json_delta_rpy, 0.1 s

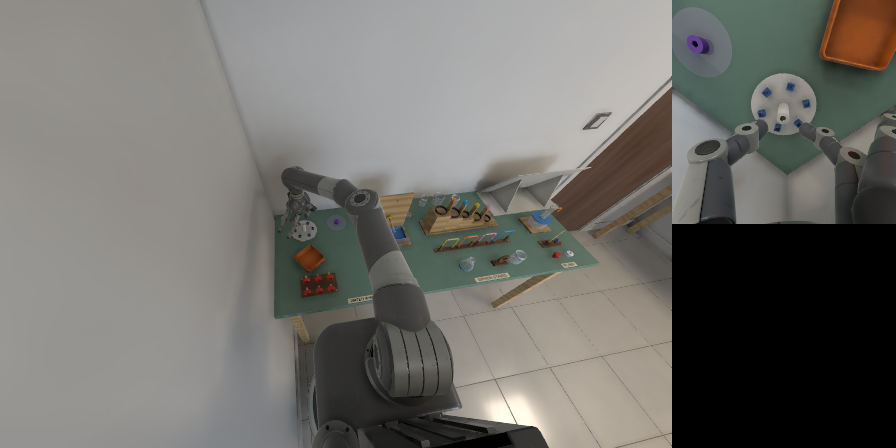R 765 213 107, 2 0 -100, -70 71 -1, 42, tips 0 -34 176, 30 123 158, 0 31 178, -30 124 157. Base. Camera 15 146 997, 61 -9 -79, -14 -99 0

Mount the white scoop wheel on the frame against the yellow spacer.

{"arm": {"position": {"x": -0.2, "y": -0.4, "z": -2.7}, "rotation": {"roll": -0.1, "pitch": 0.7, "yaw": -0.2}, "grip": 0.28}}
